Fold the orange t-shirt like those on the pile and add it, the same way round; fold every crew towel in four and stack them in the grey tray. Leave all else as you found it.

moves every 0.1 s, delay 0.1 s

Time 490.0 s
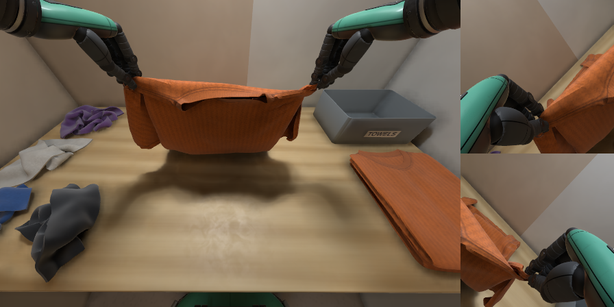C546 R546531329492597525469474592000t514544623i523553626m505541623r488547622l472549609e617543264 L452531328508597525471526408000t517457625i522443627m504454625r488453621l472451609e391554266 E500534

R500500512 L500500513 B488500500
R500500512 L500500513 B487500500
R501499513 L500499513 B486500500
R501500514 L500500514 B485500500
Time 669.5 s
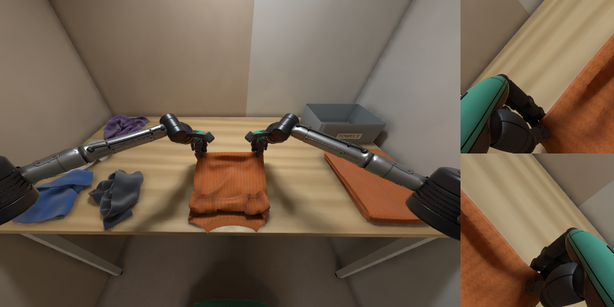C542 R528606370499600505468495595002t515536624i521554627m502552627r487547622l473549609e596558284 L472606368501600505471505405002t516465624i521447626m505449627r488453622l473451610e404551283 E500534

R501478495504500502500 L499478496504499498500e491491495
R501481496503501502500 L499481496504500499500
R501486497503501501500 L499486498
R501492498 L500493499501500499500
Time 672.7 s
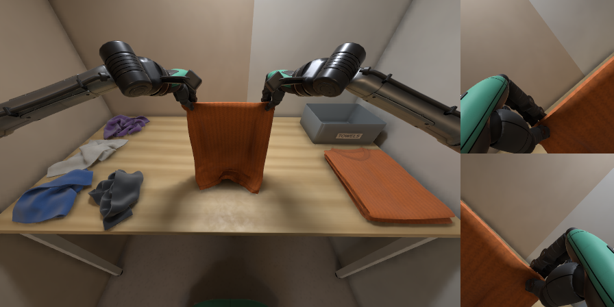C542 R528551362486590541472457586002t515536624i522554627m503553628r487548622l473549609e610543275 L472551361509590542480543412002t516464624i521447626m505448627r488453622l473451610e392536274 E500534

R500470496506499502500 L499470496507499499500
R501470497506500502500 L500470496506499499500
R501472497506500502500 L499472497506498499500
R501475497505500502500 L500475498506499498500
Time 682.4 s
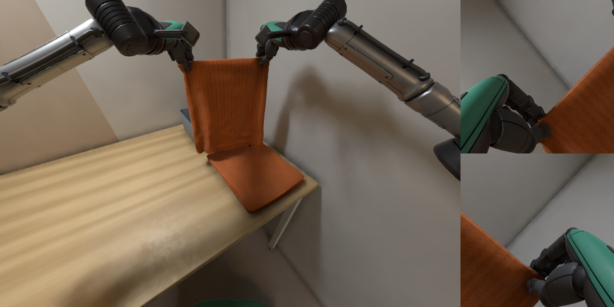C542 R525526391488579560470439573002t514537624i522554627m503553629r487549622l473549609e595536288 L471526375509579561483561423001t517464624i521446627m505448627r488453622l473451610e397532279 E500534

R498500522 L502500509501499501500
R498500522502501499500 L502500509501499500500
R498500521503501498500 L503500508502499500500
R498502521503500498500 L503500507
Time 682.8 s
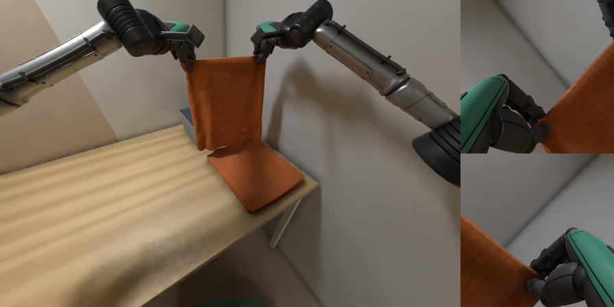C542 R524526399489578562469439572002t514537624i522554627m503553629r487549622l473549609e588535292 L472526378507578562483562423001t517464624i521446627m505448627r488453622l473451610e399532281 E500534

R498501521502500498500 L503501507501499501500
R498502520502500498500 L503501507501499501500
R498502518 L504501507i496531484
R499502516502500499500 L503501506501500501500
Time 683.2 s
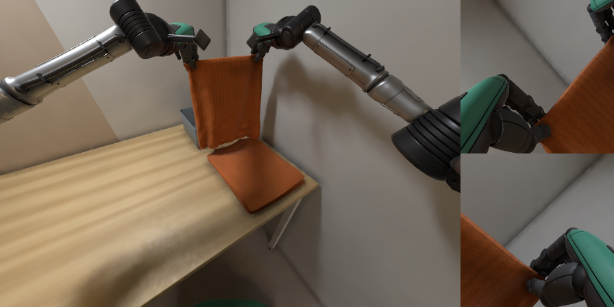C542 R522527409491577564466438570002t514537624i522554627m503553629r487549622l473549609e581533295 L473527382506577563484563424001t517464624i521446627m505448627r488453622l473451610e402533283 E500534

R499500513 L503501504501500501500e503497502
R499500510501501499500 L502500503
R499500508501501499500 L501499502501499500500
R500500506 L501499501
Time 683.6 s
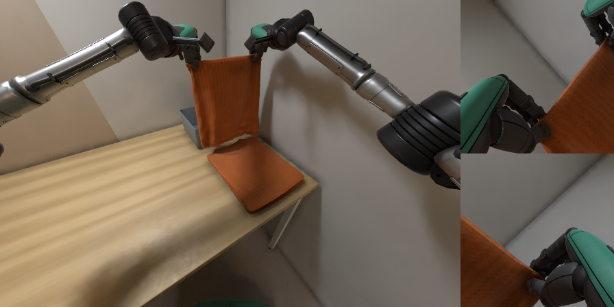C542 R522528414492576565466437570002t514537624i522554627m503553629r487549622l473549609e575532296 L475528384505577564483564425001t518464624i522446627m505448627r488453622l473451610e403532284 E500534

R500500504 L501500500501500500500
hold
hold
hold
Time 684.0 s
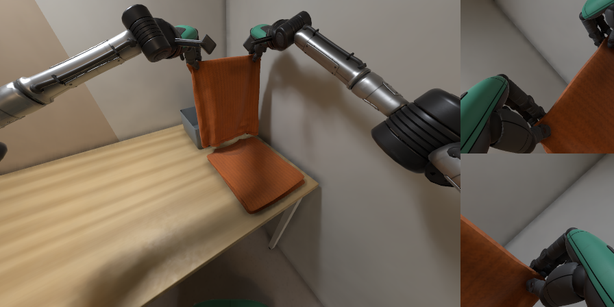C542 R522528416493576565466437570002t514537624i522554627m503553629r487549622l473549609e573532297 L475528385505576564484564425001t518464624i522446627m505448627r488453622l473451610e404532285 E500534

hold
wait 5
L499498499
R500500501 L499498500
R499500503501500500500 L498499501501500500500
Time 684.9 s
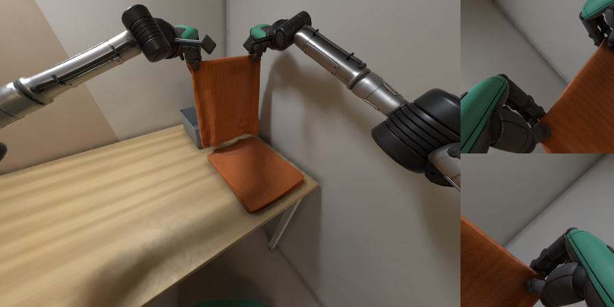C542 R521528416493576565466437569002t514537624i522554627m503553629r487549622l473549609e573532297 L475528385505576564484564425001t518464624i522446627m505448627r488453622l473451610e404532285 E500534

R498500504 L497499503
R497501505502500500500 L495500504502500499500
R496501505503500501500 L495501505503500499500
R497503506503500501500 L495503505
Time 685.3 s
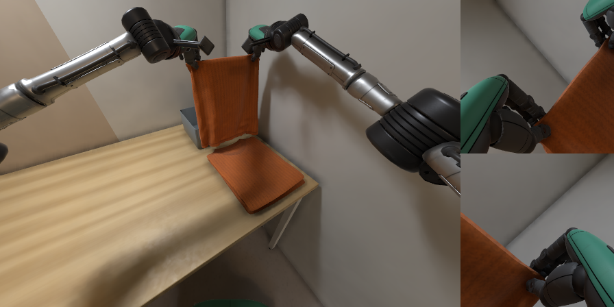C542 R520528418492574567465435568002t514537624i522554627m503553629r487549622l473549609e571532297 L474528387505575566484566426001t518464624i522446627m505448627r488453622l473451610e404533285 E500534

R497504506503499501500 L495503505503501500500
R497506505503499501500 L496504504503501500500
R499507503 L497506502503500500500
R500510501 L499509500502500499500
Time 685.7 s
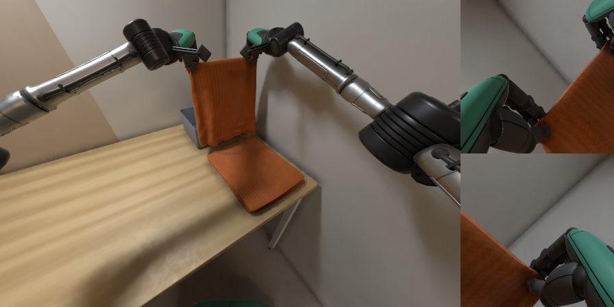C542 R519530420490572569466432565002t514537624i522554627m503553629r487549622l473549609e569533298 L472530389506573568484568429001t518464624i522446627m505448627r488453622l473451610e403535284 E500534

R501512499501500500500 L500512498
R502513498 L501512497
R503511497e509505498 L502511496
R504509494 L503508493
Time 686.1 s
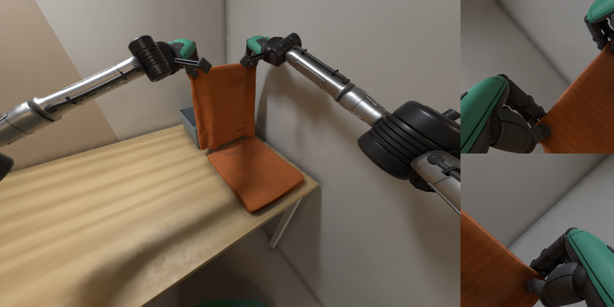C542 R519534420490571570466432565002t514537624i522554627m503553629r487549622l473549609e570536298 L472535389506572569484569429001t518464624i522446627m505448627r488453622l473451610e403538284 E500534

R507508491499501500500 L505507490500500501500
R508507489 L507506488499500501500
R509506489 L507506488
R508507489 L506507489499500500500
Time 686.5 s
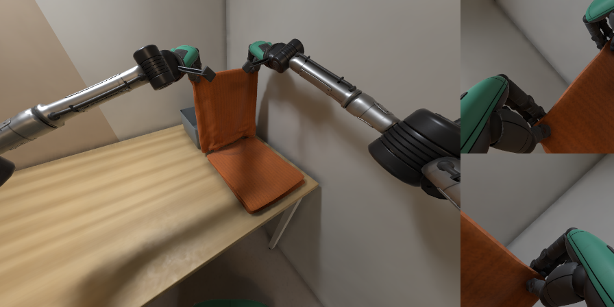C542 R521538416491572569466432565002t514537624i522554627m503553629r487549622l473549609e576539296 L475538385505572569484569429001t518464624i522446627m505448627r488453622l473451610e402540283 E500534

R507508490499500499500 L506507490e497500498
R507508490 L506508490
R507509490499500500500 L506507490499500500500
R507508490 L505508490
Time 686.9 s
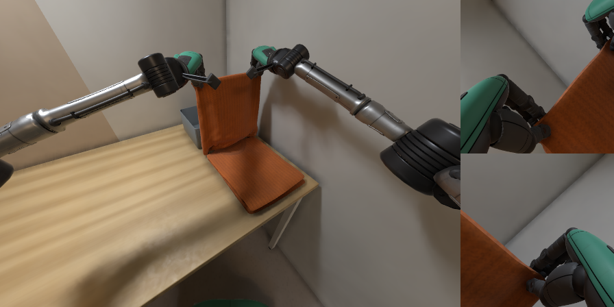C542 R524542412491572569465433566002t514537624i522554627m503553629r487549622l473549609e581542294 L477542381505573568484568428001t518464624i522446627m505448627r488453622l473451610e401540283 E500534

R507508491499501500500 L506508490
R506509491 L505508490
R506508491 L506507490
R506508491 L505508491499500500500
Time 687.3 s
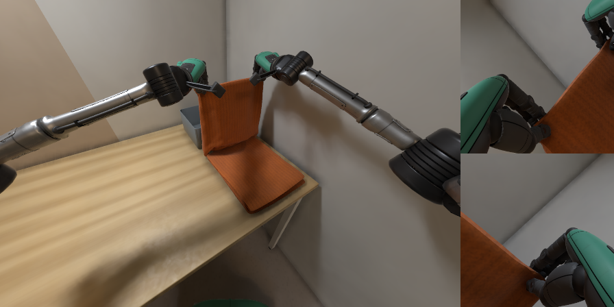C542 R526545408491573568466434567002t514537624i522554627m503553629r487549622l473549609e586545292 L479545378505573568484567428001t518464624i522446627m505448627r488453622l473451610e401542283 E500534

R507508491499500500500 L506508490
R507509490 L506508490
R507509490 L506508490
R507509491 L505508491
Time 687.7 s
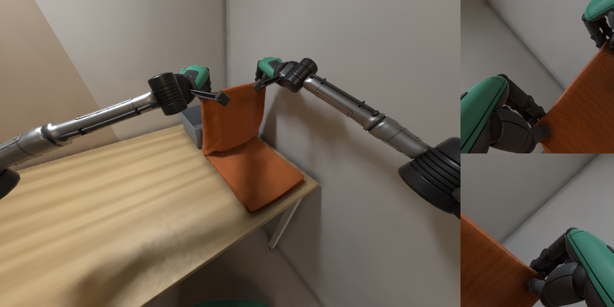C542 R529549405491573567466434567002t514537624i522554627m503553629r487549622l473549609e590547290 L482549374505574567484567427001t518464624i522446627m505448627r488453622l473451610e401543282 E500534

R507508491 L505508491
R506508491499500499500 L505507491499500500500
R506507492 L505507492
R505506493 L505505492
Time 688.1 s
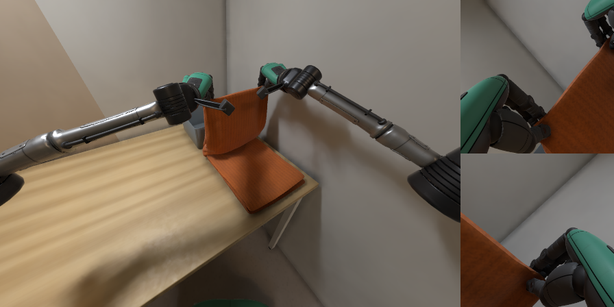C542 R531552401492574567465435567002t514537624i522554627m503553629r487549622l473549609e594550287 L484552370505575566485566427001t518464624i522446627m505448627r488453622l473451610e401545282 E500534

R505506493 L504505493
R504505494 L503504494
R503504495 L502505495
R503503496 L502503496e499497500
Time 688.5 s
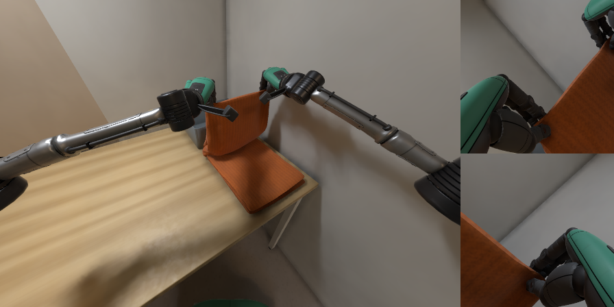C542 R532554399492574567465435568002t514537624i522554627m503553629r487549622l473549609e597551285 L486554368505575566484566427001t518464624i522446627m505448627r488453622l473451610e402547282 E500534

R503502497500501500500e504498498 L502502497e499497500
R502502498 L501500497
hold
L499500499
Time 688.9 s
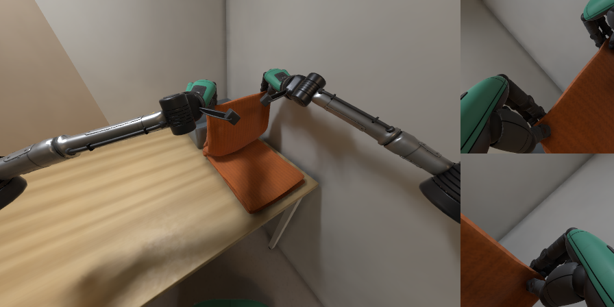C542 R533555398492574567466435568002t514537624i522554627m503553629r487549622l473549609e598551284 L487555367505575566484566427001t518464624i522446627m505448627r488453622l473451610e402546282 E500534

R501500499
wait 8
R501500499 L500499499
R502500498 L501500498
R503502497 L502502496499501500500
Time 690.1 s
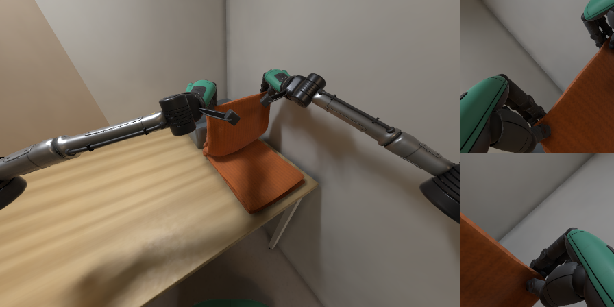C542 R533556398492574567466435568002t514537624i522554627m503553629r487549622l473549609e598551284 L487556367505575566484566427001t518464624i522446627m505448627r488453622l473451610e402546282 E500534

R503503496 L502503495
R504505494499500500500 L503505494
R505506493 L504506493
R506508491 L505508491
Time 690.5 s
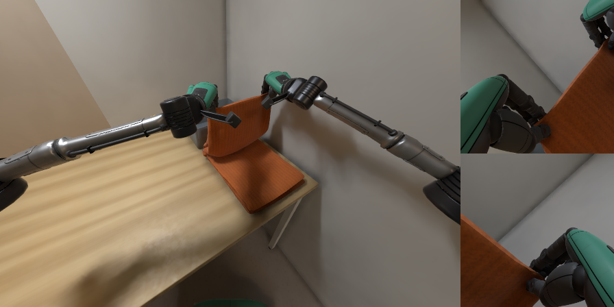C542 R534557396492574566466435568002t514537624i522554627m503553629r487549622l473549609e600552283 L488557365506575565484565426001t518464624i522446627m505448627r488453622l473451610e402547282 E500534

R507509489 L506509489
R509511488 L507511488
R509513487 L508512487499501501500
R509514486 L509513486
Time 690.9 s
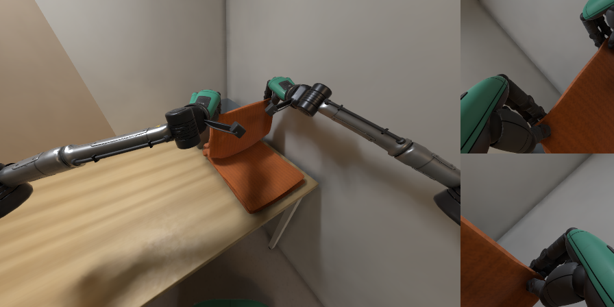C542 R536560393492575566465436568002t514537624i522554627m503553629r487549622l473549609e603554279 L490560362506575565484565426001t518464624i522446627m505448627r488453622l473451610e403549282 E500534

R510514486499501499500 L509513486
R510513486 L509514485
R510513486 L508513486
R509514486499500500500 L509514486499501500500e504504501
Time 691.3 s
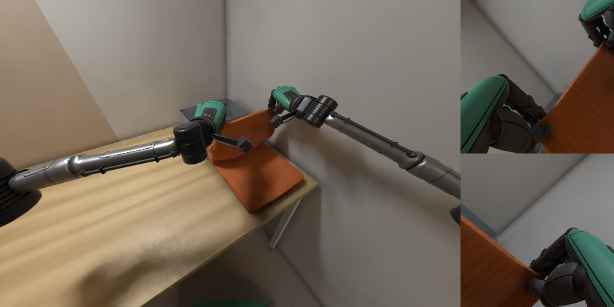C542 R540566387493575566465436569002t514537624i522554627m503553629r487549622l473549609e607556274 L493566356506576565483565426001t518464624i522446627m505448627r488453622l473451610e404553283 E500534

R509514486 L509514486
R510514486499500500500 L509514486499501500500
R509515485498500499500 L508514486498501500500
R509514486 L508513486
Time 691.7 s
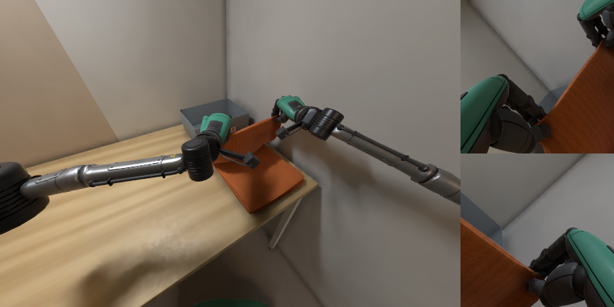C542 R544573381493576565465437570002t514537624i522554627m503553629r487549622l473549609e612558268 L498573350506577564482564425001t518464624i522446627m505448627r488453622l473451610e406555283 E500534

R510514486498501500500 L509514486498501501500
R509514486 L509515486
R509515486499501499500 L509514486499501500500
R509515486499500499500 L509514486499501500500
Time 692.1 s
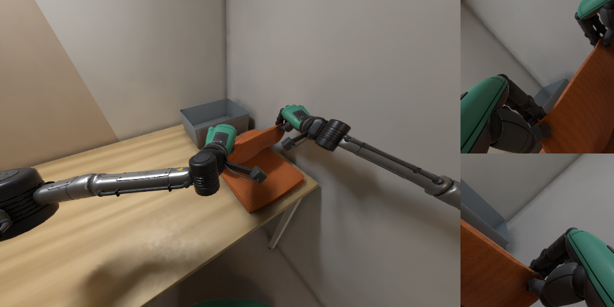C542 R548578376493577563465439571002t514537624i522554627m503553629r487549622l473549609e615559263 L501578345506578562481562424001t518464624i522446627m505448627r488453622l473451610e408559283 E500534

R509514486498500500500 L508514486498502500500e505505501
R509514486 L508514486e504504501
R509515486499501499500 L508514486499501500500
R510515486499501499500 L509514486499501500500
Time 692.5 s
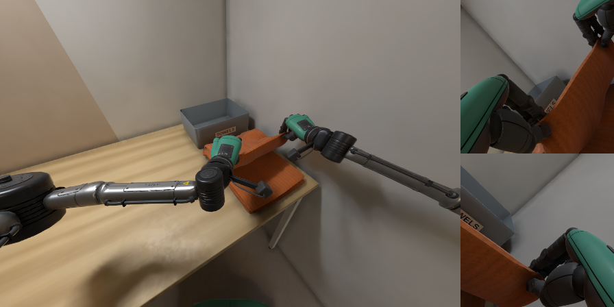C542 R551584370494578562465440572002t514537624i522554627m503553629r487549622l473549609e618559258 L505584339507579560480561423001t518464624i522446627m505448627r488453622l473451610e410561283 E500534

R509515486 L509514486498501501500
R509514487499500500500 L508514487
R508513487498500500500 L507513487499501500500
R508512488 L507513488499502500500
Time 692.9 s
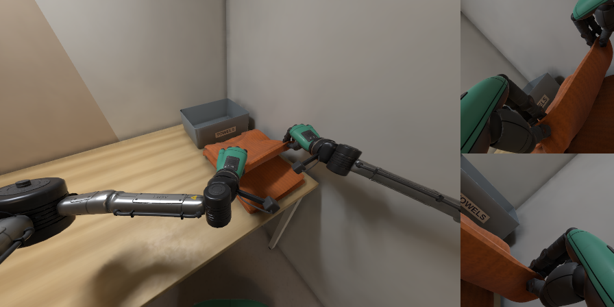C542 R555591365495579561465441573002t514537624i522554627m503553629r487549622l473549609e621559252 L508590334507580559479559422001t518464624i522446627m505448627r488453622l473451610e413565283 E500534

R507511489499500499500 L506511489
R506510491 L506509491
R505508492e503496495 L505508492499501500500
R504507494499501500500 L503507494
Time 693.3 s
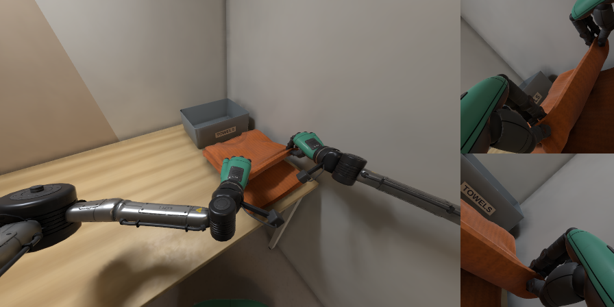C542 R558595360495580560464443574002t514537624i522554627m503553629r487549622l473549609e622558248 L511595329508581558477558422001t518464624i522446627m505448627r488453622l473451610e415568283 E500534

R503505495 L502505495
R502503496 L501503496e502498501
R502501498 L501501497
R501500499
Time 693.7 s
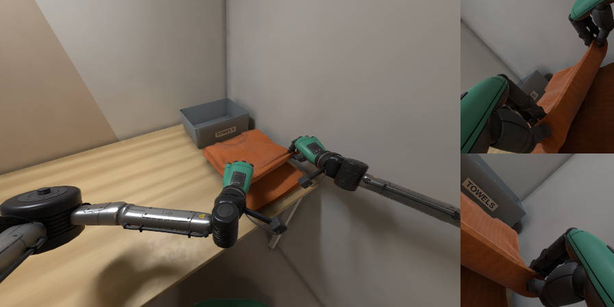C542 R559598358496581559465443575002t514537624i522554627m503553629r487549622l473549609e623557247 L512597327508581558477558422001t518464624i522446627m505448627r488453622l473451610e416569283 E500534

hold
hold
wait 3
R501501499 L500501499
R502502498 L501502498
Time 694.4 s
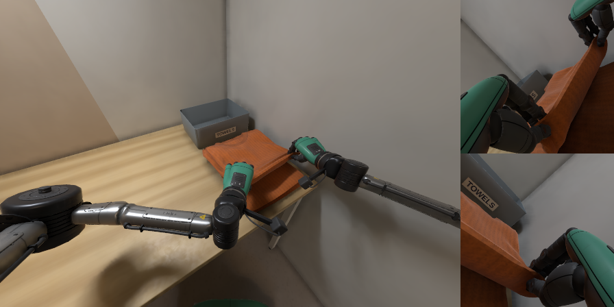C542 R559598358496581559465443575002t514537624i522554627m503553629r487549622l473549609e623557247 L512598327508581558477558422001t518464624i522446627m505448627r488453622l473451610e417569283 E500534

R503504496 L502504496499500500500
R503505495499500500500 L503505494
R504507494498501499500 L504507493498501501500
R505508493 L505508493
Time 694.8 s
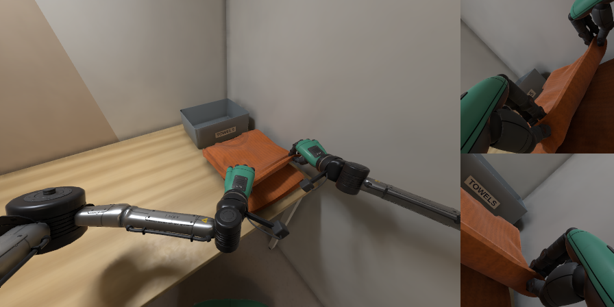C542 R560600357496581559465444575002t514537624i522554627m503553629r487549622l473549609e624557246 L513600326508582557477557421001t518464624i522446627m505448627r488453622l473451610e418570283 E500534

R505509492 L505509492498500500500
R505509492499500500500 L504509492
R505509493498500500500 L504509492498500500500
R505509493498500499500 L505509492498500501500
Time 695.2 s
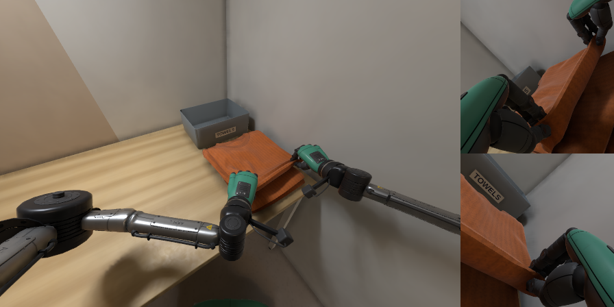C542 R562603354497582557465446576002t514537624i522554627m503553629r487549622l473549609e624556244 L515603323508583555477555420001t518464624i522446627m505448627r488453622l473451610e420573282 E500534

R505509493498501499500 L505509492498500501500
R505509492 L505509492
R504508493498500500500 L504509493498500500500
R504507494 L503508494
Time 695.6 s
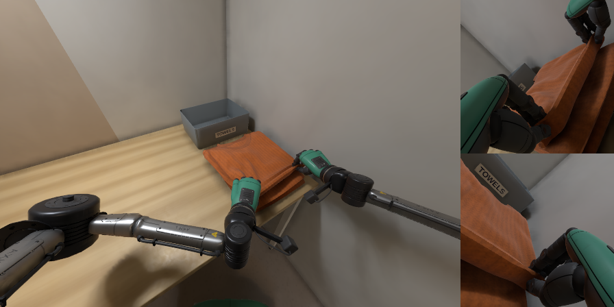C542 R564607351498583555465448578002t514537624i522554627m503553629r487549622l473549609e625556242 L517607320507584553476553419001t518464624i522446627m505449627r488453622l473451610e422575282 E500534

R503505496499501499500 L502505496
R502504497 L502503497
L501502497
Le500497502
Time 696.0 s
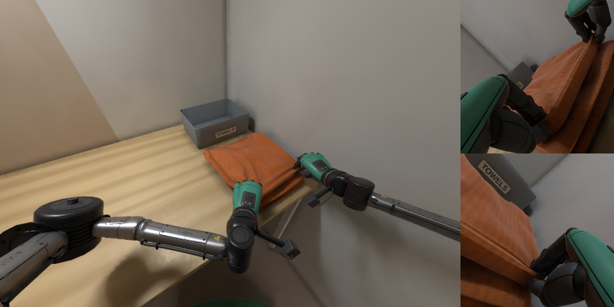C542 R565609349498584554465449578002t514536624i522554627m503553629r487549622l473549609e626555241 L518609319507585553477553418001t518464624i522446627m505449627r488453622l473451610e424577281 E500534

hold
hold
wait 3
R502500499t507544475m502482489r501499499l500501500 L501500498t503458476i496530485m501515491r500499500l499499500
R502498498499500500500t505530486i498484493m501492494r500506500l498507501 L502498497t501471486i498517492m500505495r499492501l499495500
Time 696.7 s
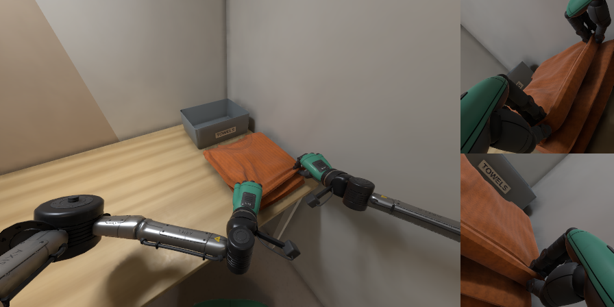C542 R565610349498584554465449578002t514536624i522554627m503553629r487549622l473549609e626555241 L518609318507585553477553418001t518464624i522446627m505449627r488453622l473451610e424576282 E500534

R503496497t502503498i499507500m500511499r499517501l498516502 L503496496498500501500t498498498i499494500m500487500r499481501l497481501
R503495496498500499500t501484500i499515499m500516498r500520500l499523501 L503496496497500501500t497515500i499482499m501480500r499474500l499474500
R503495496497500499500t501480500i500519499m501519497r501521500l501517500 L503495495497500501500t495520501i496485498m501484499r501481499l501480499
R502495495t501479500i500518497m501515497r501512499 L503495495497500500500t497521501i497483497m500486499r501489499l502490499
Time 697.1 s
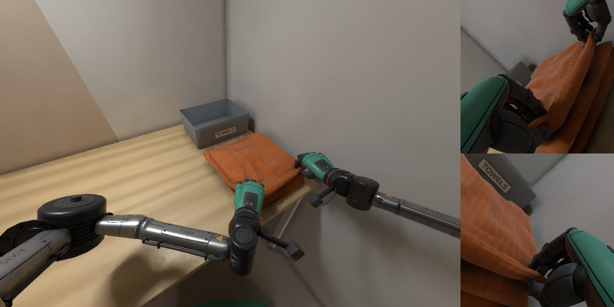C542 R566608348499585552465451580019t515530624i521563626m503566627r487566623l471568611e626553240 L519608317506586550476550417020t517469624i522435627m504434626r487432623l471430610e425576282 E500534

R502496495498501500500t500492500i500508499m500507499l501506499 L503496495497500500500t499508500i499492499m500494499l501496499
R504497494498501499500t500499500m500501500 L504497495t500501500i500497500
R504497494497500499500i500498501 L504497494498500501500t500498500i501502501
R504496493497500499500t500502500 L505497493498500501500
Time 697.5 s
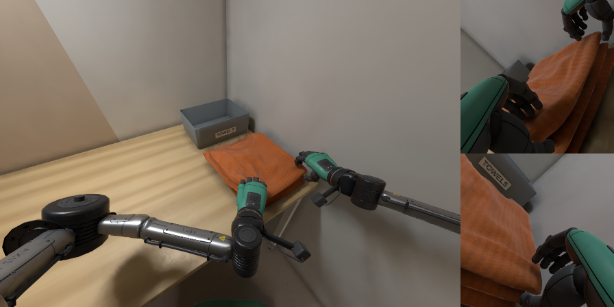C542 R568607345500587550465454581042t515518624i521575625m504576625r487575622l472576610e627550239 L521607315506588548476547415042t515482624i521424625m504426625r488425622l472424609e426576283 E500534

R504495493 L505496492497500501500t500499500
R505494492498501499500 L505493492
R505490492 L505489492498500500500
R504485492497500499500 L505485492497500500500
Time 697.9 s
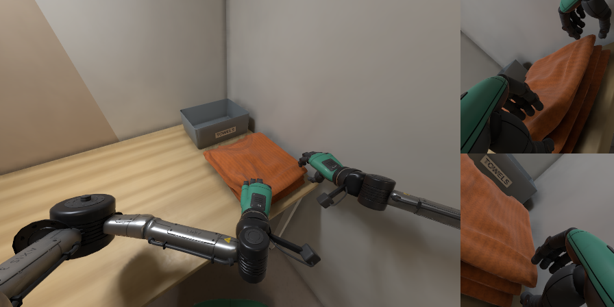C542 R570605342502588547465457583040t515519624i521574625m504575625r487575622l472577610e628546237 L523605311505589545475544414040t515481624i521426626m504426625r488425622l472423609e429577283 E500534

R497477493 L502477491497502501500e505493506
R488470494497500500500 L496470490498503501500e498489507
R477465496496500500500 L486466493497504501500e488486506
R473466498495499500500 L481466496496504501500e482486504
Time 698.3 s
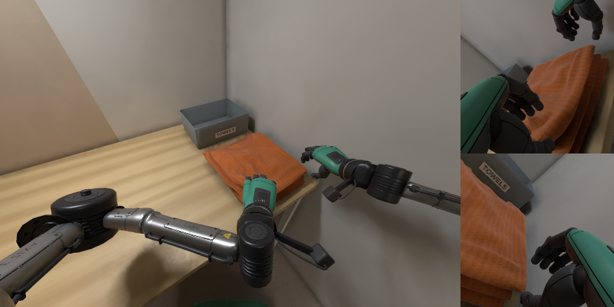C542 R567595340502590544465460585040t515519624i521574625m504575625r487575622l472577610e629541235 L522595308505591541472541413040t515481625i521426626m504426625r488425622l472423609e431575285 E500534

R480478499 L486478499497503501500
R492491500 L494491500
hold
hold
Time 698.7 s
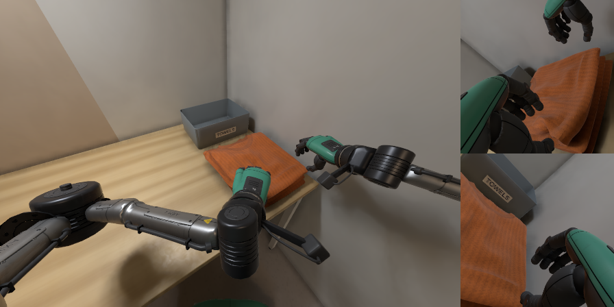C542 R561587339502592540464463586040t515519624i521574625m504575625r487575622l472577610e629543238 L518587307506592538469538413040t515481625i521426626m504426625r488425622l472423609e426571286 E500534

hold
hold
hold
L500500501
hold
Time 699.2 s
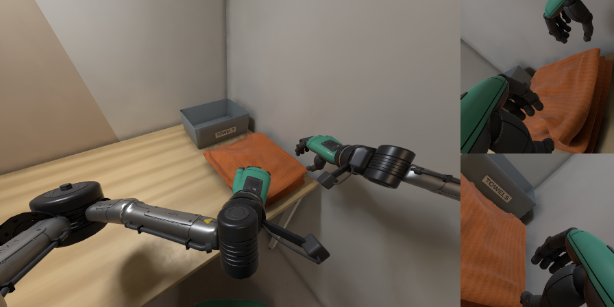C542 R561588339502592540464463586040t515519624i521574625m504575625r487575622l472577610e628543238 L518587307506592538469538413040t515481625i521426626m504426625r488425622l472423609e426571286 E500534

hold
L500500500
hold
R499499500 L498499500
R498498501 L495497501499500500500
R496496502 L489494503498501500500
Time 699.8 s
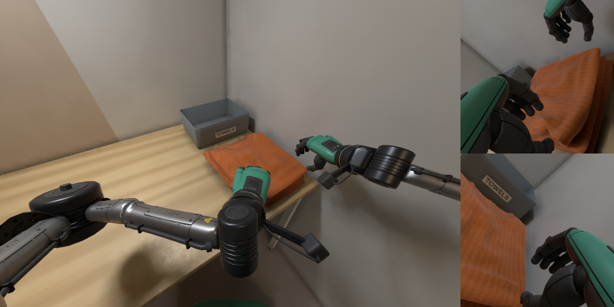C542 R561588339502592540464463586040t515519624i521574625m504575625r487575622l472577610e628543238 L518587307506592538469538413040t515481625i521426626m504426625r488425622l472423609e425571286 E500534

R494495504499499501500 L481491505498502501500
R490493505 L472488508497502501500
R488491506499499501500 L465485511495502501500
R487489506499499501500 L461484514495503501500e455481483
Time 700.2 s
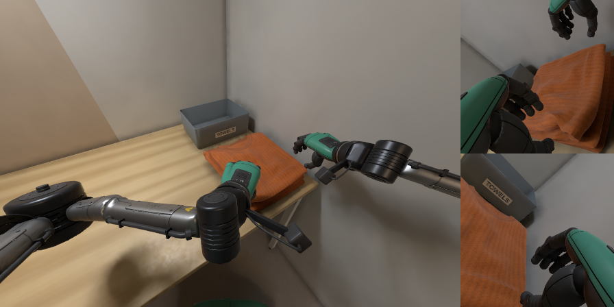C542 R559586341501592539463464586040t515519624i521574625m504575625r487575622l472577610e628545241 L510584309505594535467535412040t515481625i521426626m504426625r488425622l472423609e417568284 E500534

R487489506498499501500 L459486517495504501500e454478479
R487489505498498501500 L460488520495503500500e456479475
R487490504499498501500 L460491522496503500500
R488489503499499501500 L461493523497503500500
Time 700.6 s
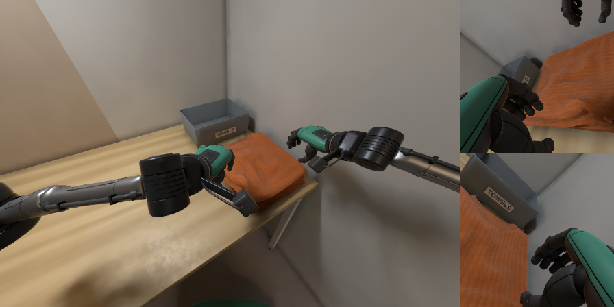C542 R553582343499593537462465586040t515519624i521574625m504575625r487575622l472577610e626549246 L494579316506596528463528411040t515481625i521426626m504426625r488425622l472423609e399561276 E500534

R489490502499499502500 L461495524497503500500
R490490502497498502500 L461494526496502500500
R490490502495498502500 L461495528496502500500
R490490501494498502500 L462496529497502500500
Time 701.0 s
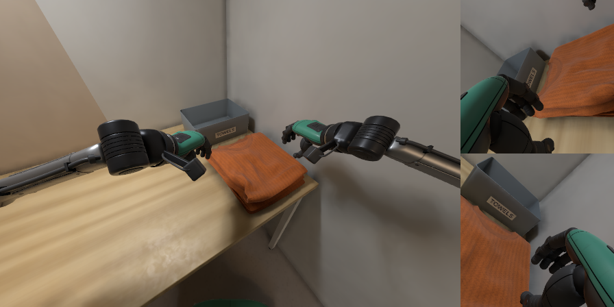C542 R549578344496594535461466586040t515519624i521574625m504575625r487575622l472577610e624551250 L479577325507597522459523412040t515481625i521426626m504426625r488425622l472423609e387554264 E500534

R491491500493497503500 L463497530497503500500
R492492499494497503500 L467497528
R493493499495498502500 L473497524498502500500
R495495499496499501500 L480499518498501500500
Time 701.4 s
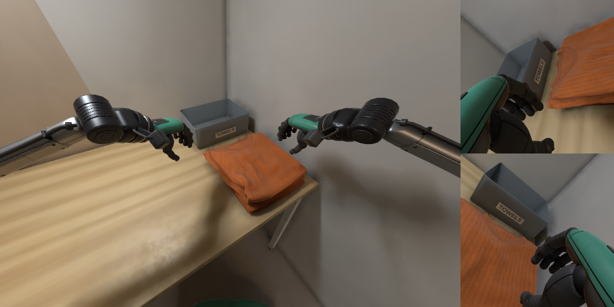C542 R545575344492596527459472587040t515519624i521574625m504575625r487575622l472577610e622551255 L465576336507598518456519412040t515481625i521426626m504426625r488425622l472423609e382549258 E500534

R497496500498499501500 L487499513
R499498499499499501500 L493500507500500500500
hold
L500500500500500500500
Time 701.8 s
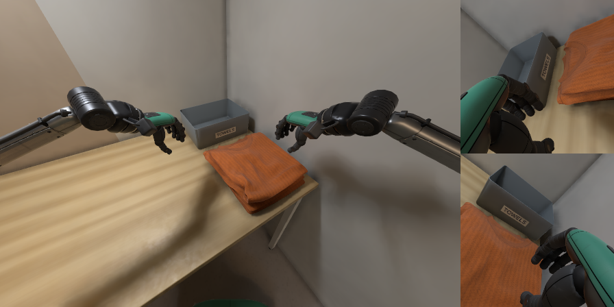C542 R543573343490597522458475587040t515519624i521574625m504575625r487575622l472577610e621552257 L458575342508598516455518413040t515481625i521426626m504426625r488425622l472423609e382549257 E500534

hold
hold
hold
Lt500497500i500504500m500502500r500503500l500504500
L502499499t500491500i500509500m500508500r500509500l500509500
